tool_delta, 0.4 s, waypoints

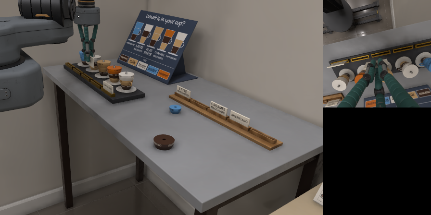R -281 329 1246, 0 100 1, -91 -1 42, 10. Base. Camera 444, 2 39 92, 100 -5 0

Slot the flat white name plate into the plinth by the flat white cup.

R495523535499499500491 B500500500
